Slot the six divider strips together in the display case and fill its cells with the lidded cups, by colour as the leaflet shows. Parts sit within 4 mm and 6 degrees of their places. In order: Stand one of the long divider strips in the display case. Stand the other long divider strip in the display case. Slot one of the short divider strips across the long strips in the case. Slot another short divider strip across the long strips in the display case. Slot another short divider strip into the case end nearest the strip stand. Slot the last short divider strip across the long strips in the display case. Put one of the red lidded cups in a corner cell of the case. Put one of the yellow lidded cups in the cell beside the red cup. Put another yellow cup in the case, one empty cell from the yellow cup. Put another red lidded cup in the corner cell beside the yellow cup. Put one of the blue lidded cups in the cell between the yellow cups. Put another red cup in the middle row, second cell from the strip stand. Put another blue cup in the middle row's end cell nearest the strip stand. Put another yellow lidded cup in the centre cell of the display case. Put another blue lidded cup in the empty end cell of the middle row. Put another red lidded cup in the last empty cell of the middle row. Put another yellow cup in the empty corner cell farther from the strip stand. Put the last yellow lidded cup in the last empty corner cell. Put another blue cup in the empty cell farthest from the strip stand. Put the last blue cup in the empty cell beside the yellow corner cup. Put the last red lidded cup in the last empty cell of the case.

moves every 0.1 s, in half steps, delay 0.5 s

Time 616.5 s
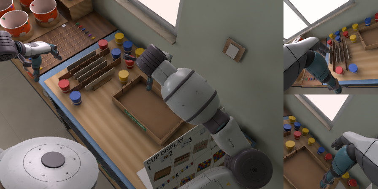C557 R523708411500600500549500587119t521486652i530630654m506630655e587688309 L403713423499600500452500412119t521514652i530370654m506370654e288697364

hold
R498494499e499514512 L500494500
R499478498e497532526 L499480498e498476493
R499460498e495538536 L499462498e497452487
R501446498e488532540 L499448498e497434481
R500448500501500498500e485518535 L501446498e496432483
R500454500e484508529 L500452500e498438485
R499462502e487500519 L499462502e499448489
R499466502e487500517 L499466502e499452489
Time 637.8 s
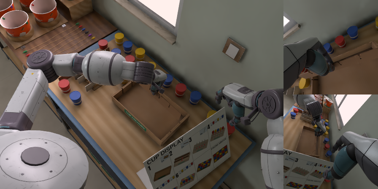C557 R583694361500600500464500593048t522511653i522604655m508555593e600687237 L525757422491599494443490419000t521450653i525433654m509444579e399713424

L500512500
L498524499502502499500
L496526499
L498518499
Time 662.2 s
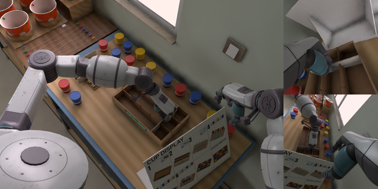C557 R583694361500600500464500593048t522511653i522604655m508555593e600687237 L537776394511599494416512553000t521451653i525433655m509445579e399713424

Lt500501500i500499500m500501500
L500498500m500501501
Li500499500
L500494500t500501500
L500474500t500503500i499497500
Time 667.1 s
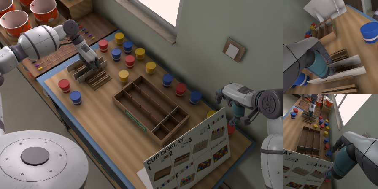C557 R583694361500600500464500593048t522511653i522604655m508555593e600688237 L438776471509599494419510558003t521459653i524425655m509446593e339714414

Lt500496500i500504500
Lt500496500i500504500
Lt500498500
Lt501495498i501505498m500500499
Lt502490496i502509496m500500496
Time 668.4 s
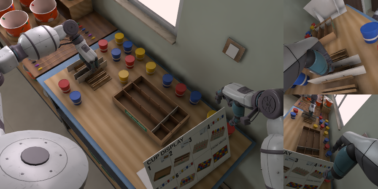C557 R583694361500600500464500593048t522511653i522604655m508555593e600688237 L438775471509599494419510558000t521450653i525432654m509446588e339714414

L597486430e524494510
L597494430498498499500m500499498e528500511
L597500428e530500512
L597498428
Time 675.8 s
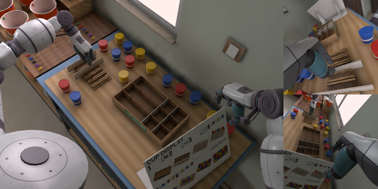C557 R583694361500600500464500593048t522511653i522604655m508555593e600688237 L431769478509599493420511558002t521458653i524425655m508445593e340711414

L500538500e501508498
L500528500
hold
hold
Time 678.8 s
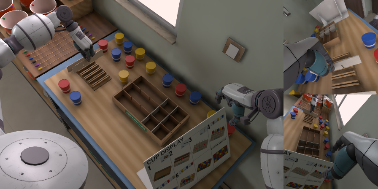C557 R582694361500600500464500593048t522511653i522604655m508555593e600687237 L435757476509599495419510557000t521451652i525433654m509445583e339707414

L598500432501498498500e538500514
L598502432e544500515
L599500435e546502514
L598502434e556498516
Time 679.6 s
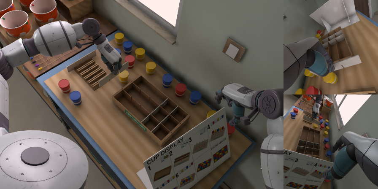C557 R583694361500600500464500593048t522511653i522604655m508555593e600688237 L474754449508600494418510556000t521451652i525433655m509444579e352706419

L527532482
L510522494
hold
hold
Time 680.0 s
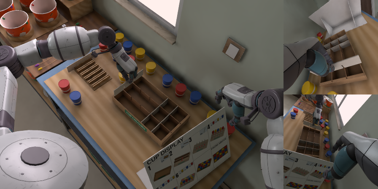C557 R583694361500600500464500593048t522511653i522604655m508555593e600687237 L493755436508600495418510556000t521451652i525433655m509444579e364706422

hold
hold
L500514500
L502524501500498500500
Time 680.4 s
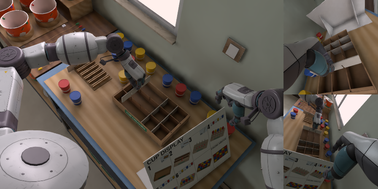C557 R583694361499600500464500593048t522511653i522604655m508555593e600688237 L500760431509599495417510555000t521451652i525433655m509444579e369708423

L502532501
L502532501
L500536500e502512499
L500540500e502512499
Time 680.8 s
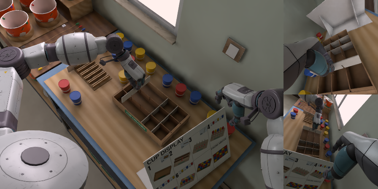C557 R583694361500600500464500593048t522511653i522604655m508555593e600688237 L500760431509599495417510555000t521451652i525433655m509444579e368708423

L498542499e502516499
L498544499e502516501
L499532502e502512501
L500524500
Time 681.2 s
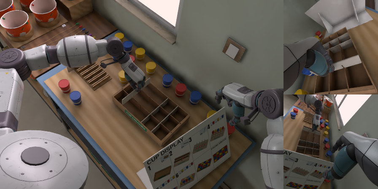C557 R583694361500600500464500593048t522511653i522604655m508555593e600688237 L501765431509599495417510555000t521451652i525433655m509444579e368711423

L500510500500500500500
hold
L500502500
hold
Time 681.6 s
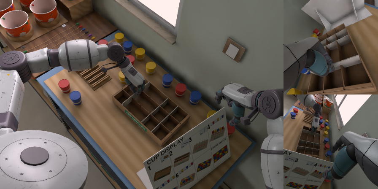C557 R583694361500600500464500593048t522511653i522604655m508555593e600687236 L501773431509599495417511555000t521451652i525433655m509444579e369714423

hold
L500500500t501494498i501506498
L500498500t499500500i500501500
Lt500501500i500499500
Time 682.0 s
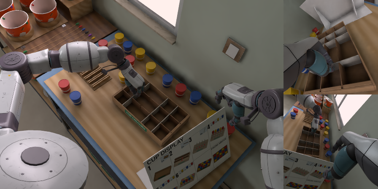C557 R583694361500600500464500593048t522511653i522604655m508555593e600688237 L500776431509599495417510555000t521451652i525433655m509444579e369715423

hold
Lt501500500i500499500
L500496500t501501500i500499500
L500474500t500504500i499496500
L495448503t500505499i499496499
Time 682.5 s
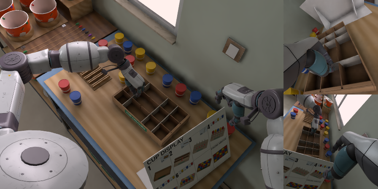C557 R583694361500600500464500593048t522511653i522604655m508555593e600688237 L501776431509599495417510555000t521452653i525432655m509444579e369715423

L477426517t500503500i499496500m500500502e482466499
L454422534t500502500m500500505e466464495
L428438554500502500500t500501501m500501505e453472492
L413466564t500501501i500499500m500501509e447488488
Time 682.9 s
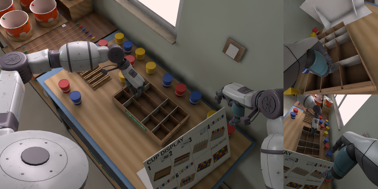C557 R583694361500600500464500593048t522511653i522604655m508555593e600688237 L501776431509599494417510555000t521453653i525431655m509444579e369715423

L405488572m500500505e444500485
L405494572m500498504e448502485
L403500572499502502500m500500503e454500486
L403500570m500500503e460498488
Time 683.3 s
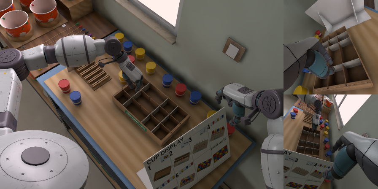C557 R583694361499600500464500593048t522511653i522604655m508555593e600687237 L496763434509599495417510555001t521457652i524426655m509445581e365709422

L405500571e466496489
L405500572m500501502e471498491
L405500572500502500500e474500489
L403500572e481500493
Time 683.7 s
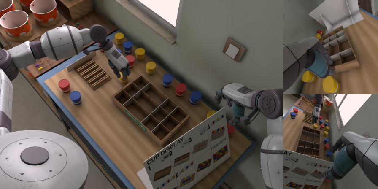C557 R583694361499600500464500593048t522511653i522604655m508555593e600687237 L478759448509599495417511555003t521458653i524425655m509445589e354708420

L405500572e485494494
L405502571
L403506570501502502500
L405510571e504500501
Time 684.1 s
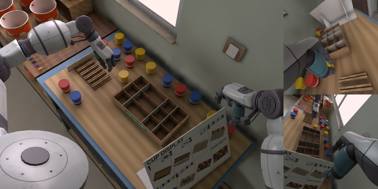C557 R583694361499600500464500593048t522511653i522604655m508555593e600688237 L459758462509599494418511556003t521458653i524425655m509445592e346708417

L416524563e513500507
L433538553
L459546533
L481546516
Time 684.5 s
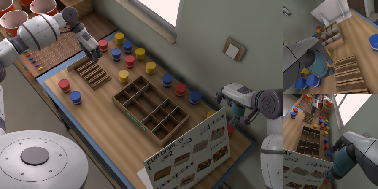C557 R583694361500600500464500593048t522511653i522604655m508555593e600688237 L439759477510599494418511557002t521458653i524425655m509446593e343708416

L497530505501502502500
hold
hold
hold
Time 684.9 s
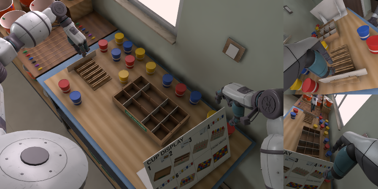C557 R583694361500600500464500593048t522511653i522604655m508555593e600688237 L422763489510599494419511558002t521458653i524425655m509446593e344709416

L501518498
L501534498
L501540498498500501500
L502526501
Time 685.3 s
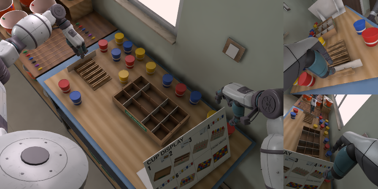C557 R583694361500600500464500593048t522511653i522604655m508555593e600688237 L419769492509599494419511558002t521458653i524425655m509446593e346712417

L502514501
hold
hold
hold
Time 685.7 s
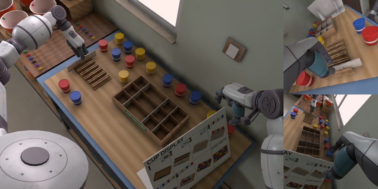C557 R583694361500600500464500593048t522511653i522604655m508555593e600688237 L419772491508599494419510558002t521458653i524425655m509446593e346713416

hold
Lt500496500i500502500
Lt500494500i500504501
Lt500494500
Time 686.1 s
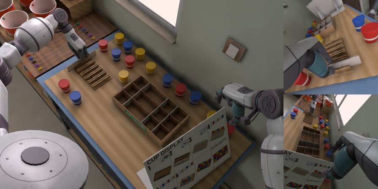C557 R583694361500600500464500593048t522511653i522604655m508555593e600688237 L420776491508599493419510558002t521458653i524425655m509446593e347715417

Lt500494500i501506500
Lt500497499i501507499
Lt500495498i501507498m500500499
Lt501490496i502511496m500500496
Lt502485495i503514495
L500486500m500500496
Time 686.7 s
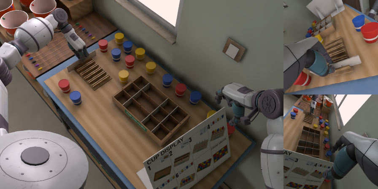C557 R583694361500600500464500593048t522511653i522604655m508555593e600688237 L420776491508599494419510558000t521453654i524428656m509446593e347715417

L500462500i502513495m500500496e494478498
L501430498m500500496e490468497
L503406495m500500496e492460500
L526408480500500500500e487464495
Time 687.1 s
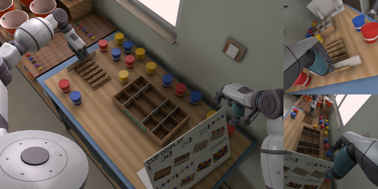C557 R583694361500600500464500593048t522511653i522604655m508555593e600688237 L420776491508599494419510558000t521451653i525433655m509446591e347715417

L557432457m500500496e488476497
L580464438e486490492
L590484430500498500500m500499497e489500495
L593496429e496500499
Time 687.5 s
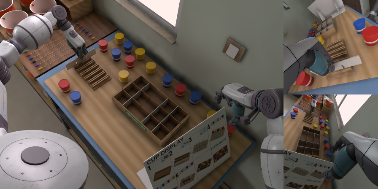C557 R583694361499600500464500593048t522511653i522604655m508555593e600688237 L420769491508599494419510558000t521450653i525433655m509446586e346711417

L593502427e502502501
L595502428m500499499e508502502
L595500428e517504506
L595500428499500498500e521504507
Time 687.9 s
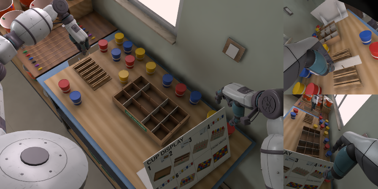C557 R583694361499600500464500593048t522511653i522604655m508555593e600687237 L429754484508600494419510558000t521450653i525433655m509446581e343706416

L593500427499498498500e523504508
L593502427e527504509
L593502427e536498513
L595502428e538502512
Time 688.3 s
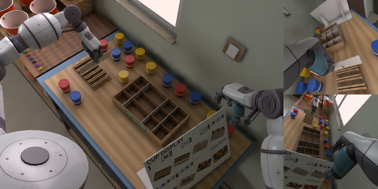C557 R583694361500600500464500593048t522511653i522604655m508555593e600688237 L447754470507600495418509557000t521450653i525433655m509445580e344706416

L593500429e544500513
L593500429e546502512
L593502427501498498500e552498514
L593502427e557500513
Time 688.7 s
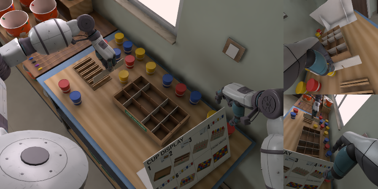C557 R583694361500600500464500593048t522511653i522604655m508555593e600687237 L466754455508600494418509556000t521450653i525433655m509444579e349706418

L593502429e561494514
L588506432e561498512
L581512436e560502509
L562520452e546506506
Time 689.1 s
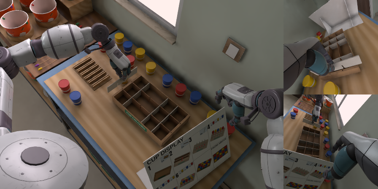C557 R583694361500600500464500593048t522511653i522604655m508555593e600687237 L485754441508600494418510556000t521450653i525433655m509444579e358706421

L539530471
L516530488t503487495
L503516497
hold
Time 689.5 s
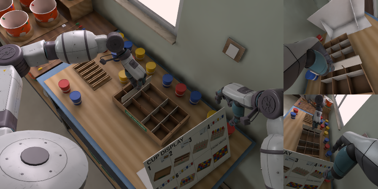C557 R583694361500600500464500593048t522511653i522604655m508555593e600688237 L501754428508600495418510556000t521450653i525433655m509444579e370705424

hold
hold
L501512502497496497500
L501524504495492495500
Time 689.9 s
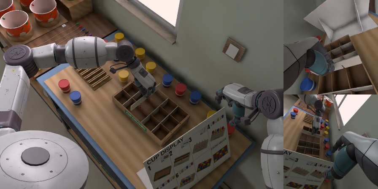C557 R583694361499600500464500593048t522511653i522604655m508555593e600688237 L513759419508600495418510556000t522450653i525433655m509444579e378707425

L499532504497494495500
L499532502
L500536500e502514499
L500540500e504514499
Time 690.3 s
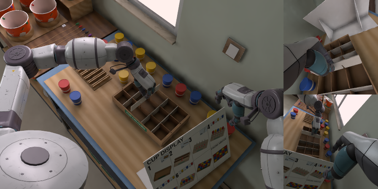C557 R583694361500600500464500593048t522511653i522604655m508555593e600688237 L512760419509599495418510556000t522450653i525433655m509444579e377707424

L500542500e504516499
L500542500e502520499
L499532502e502516499
L499522502e502512499
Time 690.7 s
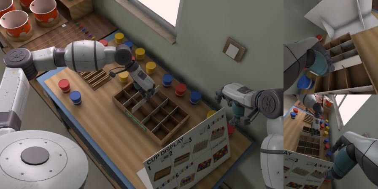C557 R582694361500600500464500593048t522511653i522604655m508555593e600688237 L513765419512599493416514553000t522450653i525433655m509444579e376711424

L500512500e500504500
hold
hold
L500502500
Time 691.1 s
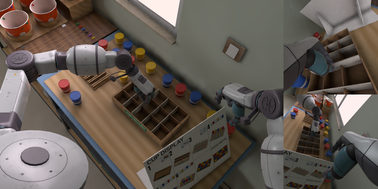C557 R583694361500600500464500593048t522511653i522604655m508555593e600687237 L513773419511599493416513553000t522450653i525433655m509444579e376714424

hold
hold
L500500500t502490497i501510497
L500498500t501497499i500503499
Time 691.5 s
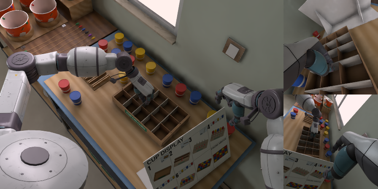C557 R583694361500600500464500593048t522511653i522604655m508555593e600688237 L513776420512599493416514553000t522450653i525433655m509444579e376716424

Lt500501500i500500499
Li500499500
hold
L500496500t500501500i500499500
L500474500t500503500i500498500
L499448502500498500500t500508500i499493499m500501504
L495420519501492502500t500511500i498490499m500500507e493458502
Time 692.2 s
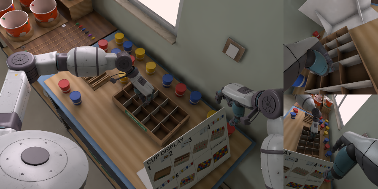C557 R583694361500600500464500593048t522511653i522604655m508555593e600688237 L513776419512599493416514553000t521451653i525432655m509444579e376716424

L487412542501484504500t500512500i498489500m500501504e485444502
L477424573503480505500t500512500i498489500m500502506e477448500
L470454593503480505500t500511500i499489500m500501506e480468499
L466476609503480505500t500511500i499489500m500500507e484482498
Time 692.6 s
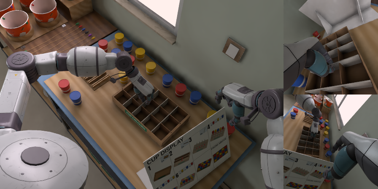C557 R583694361500600500464500593048t522511653i522604655m508555593e600688237 L513776419512599493416514553000t521453653i525430655m509444579e376715424

L465490613501478504500t500511500i499489500m500500503e490488499
L465500613501478504500t500511500i499490500m500500502e492492498
L465500611503480505500t500511500i499490500e500492500
L467498611503480505500t500508500i500492500e508492502
